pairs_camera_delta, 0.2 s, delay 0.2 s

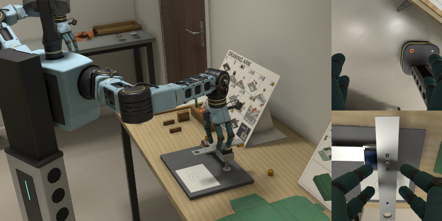R 180 104 1464, 10 91 39, 37 33 -87, 37, tips 19 -26 131, 19 26 131, -19 26 131, -19 -26 131. L -482 -296 2102, 8 91 40, 76 21 -61, 112, tips 19 66 131, 19 -66 131, -19 -66 131, -19 66 131. Base. Camera 830, -8 -91 -40

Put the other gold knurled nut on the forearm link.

R: position x=-52 y=-46 z=+54 rotation rx=-1.6 ry=-17.6 rz=-6.5 grip=+1 thumb thumb_x=+0 thumb_y=+0 thumb_z=+0 index index_x=+0 index_y=+0 index_z=+0 middle middle_x=+0 middle_y=+0 middle_z=+0 ring ring_x=+0 ring_y=+0 ring_z=+0 | L: position x=+0 y=+0 z=+0 | base forward=+0 left=+0 turn_left=+0.0
